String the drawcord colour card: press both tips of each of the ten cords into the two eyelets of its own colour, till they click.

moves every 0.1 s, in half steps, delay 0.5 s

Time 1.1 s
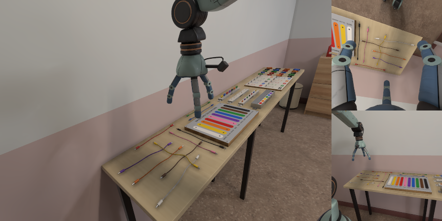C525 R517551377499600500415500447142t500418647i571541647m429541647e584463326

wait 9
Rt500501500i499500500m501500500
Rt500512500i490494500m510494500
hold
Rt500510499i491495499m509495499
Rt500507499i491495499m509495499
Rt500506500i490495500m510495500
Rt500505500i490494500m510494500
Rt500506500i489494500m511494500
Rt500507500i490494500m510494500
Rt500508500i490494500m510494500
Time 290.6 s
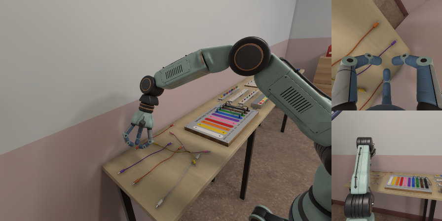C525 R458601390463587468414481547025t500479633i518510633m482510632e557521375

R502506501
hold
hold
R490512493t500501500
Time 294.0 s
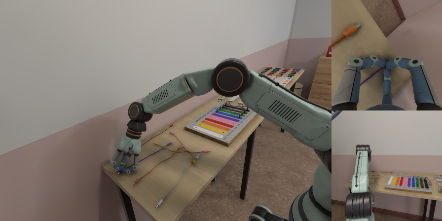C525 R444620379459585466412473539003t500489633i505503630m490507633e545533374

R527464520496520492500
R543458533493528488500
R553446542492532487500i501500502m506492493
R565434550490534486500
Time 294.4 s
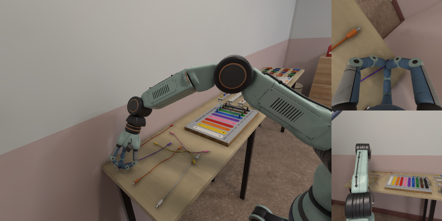C525 R444613379459585466412473539003t500489633i505503630m490507633e547529373

R572430557487536487500
R577432561487540487500t500507494i500500501m507491492
R579440562488542485500t500508494i499499501m508491492
R581446563488544485500t500509493i498499500m509490491
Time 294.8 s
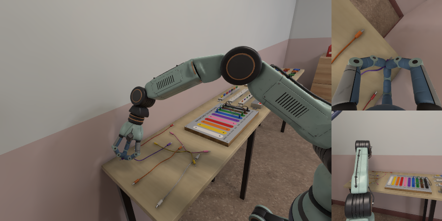C525 R450605383459586469417479551003t500489633i505503630m490507633e552524373

R586450566486546486500i498499501
R586454566484548487500
R582452564484550487500i499499501
R567438554483552486500
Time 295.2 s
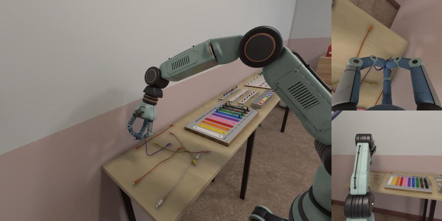C525 R467589397459587473436493577003t500489633i505503630m490507633e569511374

R550426540483552486500
R529426524482554488500
R516432513482556488500
R511442509481558490500
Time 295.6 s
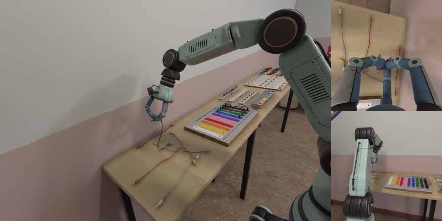C525 R484579410459588478463506593003t500489633i505503630m490507633e578505373

R513450513479558491500
R522454522479558491500
R529458529479558491500
R538470537480558494500
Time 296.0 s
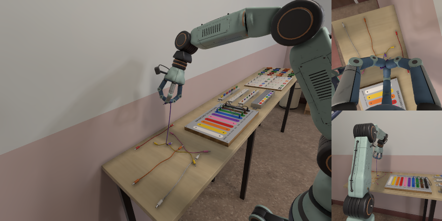C525 R495564419458589482502521598003t500489633i505503631m490506633e585502371

R545482544479560496500
R554492552479560496500
R560498559477560495500
R560500561476560496500
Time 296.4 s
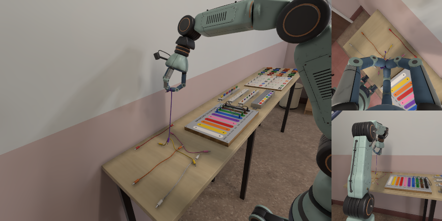C525 R499553422458590486545534583003t500489633i505503631m490506633e587500370

R558502557478558497500
R551502550479556498500
R543502543478554500500
R536504536478556500500
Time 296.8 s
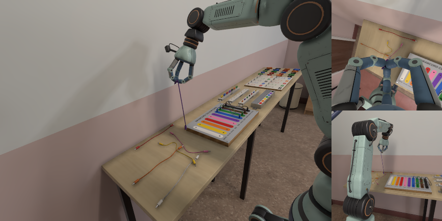C525 R509548432456589491576542549003t500489633i505503631m490506633e591499370

R529510529478554500500m509490490
R521520519477552502500
R516534513479552503500
R514550507479550503500
